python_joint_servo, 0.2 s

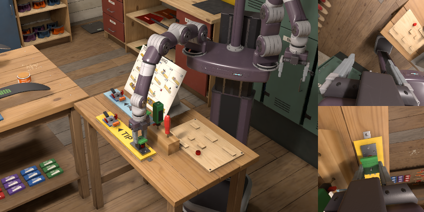R joints 14 74 3 76 0 27 -74, 515 -302 69, 0 0 -100, 87 -50 0, 42. L joints 38 -6 1 133 0 52 -37, 249 334 429, 0 0 -100, 0 -100 0, 94. Torso joints 899. Base. Camera 2002 431 1346, -77 -33 -55, -39 92 0
right.servo_j([0.245, 1.285, 0.060, 1.326, 0.002, 0.473, -1.298])
right.gripper.move(0.042)
left.servo_j([0.655, -0.110, 0.013, 2.330, -0.006, 0.909, -0.651])
left.gripper.move(0.094)
torso.move(0.899)
base.move(0.000, 0.000, 0.000)

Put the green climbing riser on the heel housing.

right.servo_j([0.246, 1.300, 0.060, 1.313, 0.002, 0.471, -1.299])
right.gripper.move(0.032)
